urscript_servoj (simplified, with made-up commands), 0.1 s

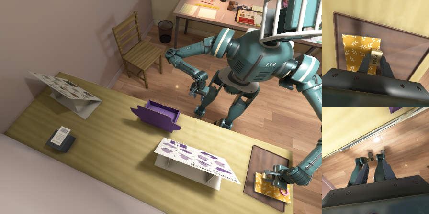R joints 39 59 -48 139 74 -97 70, 297 -190 130, 1 15 -99, -1 -99 -15, 39. L joints 72 53 -84 72 83 -79 -64, 529 382 62, 0 -1 -100, -99 -11 0, 29. Torso joints 434. Base. Camera 866 -125 1007, -38 -25 -89, -53 85 -2
right: servoj([0.6851, 1.0215, -0.8352, 2.4268, 1.2847, -1.6921, 1.2159])
right: rq_move(164)
left: servoj([1.2631, 0.9197, -1.4691, 1.2601, 1.4422, -1.3727, -1.1195])
left: rq_move(188)
set_torso([0.434])
set_base([0.000, 0.000, 0.0000])

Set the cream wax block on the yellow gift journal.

right: servoj([0.6842, 1.0228, -0.8347, 2.4280, 1.2847, -1.6906, 1.2159])
left: servoj([1.2620, 0.8214, -1.4567, 1.0497, 1.4436, -1.3595, -1.2327])
left: rq_move(197)
